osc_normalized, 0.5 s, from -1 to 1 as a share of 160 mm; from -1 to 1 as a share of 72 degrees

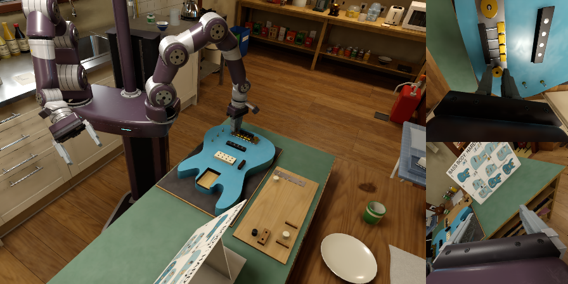R 377 43 1090, 48 72 -49, 64 -68 -37, 94. L -118 480 940, 0 0 -100, 80 -60 0, 22. Base. Camera 965 549 1684, -78 -12 -61, -20 98 6

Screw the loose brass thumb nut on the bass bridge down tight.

[0.000, 0.000, 0.000, 0.000, 0.000, 0.000, -1.00, 0.004, 0.000, -0.001, 0.005, -0.005, -0.828, 0.65, 0.000, 0.000, 0.000]
